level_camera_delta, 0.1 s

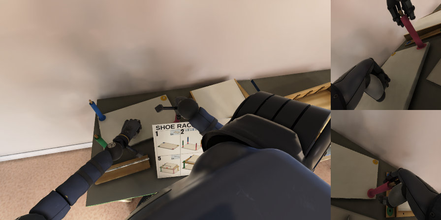R 63 614 389, 0 100 0, -1 0 100, 37, tips 15 22 125, 21 74 126, 4 74 126, -12 72 122, -27 75 109. L -137 713 358, 15 88 45, -29 47 -83, 0, tips 21 -43 80, 18 -44 123, 6 -43 74, -10 -40 66, -22 -38 60. Base. Head -40 56. Camera 765, 0 83 55, 100 0 0

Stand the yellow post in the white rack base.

R500501499500500500499t500498500i500499500m500498499r500502500l500502500 L500500500t501498500i500499499m500500500r500501500l500500500 B500500500
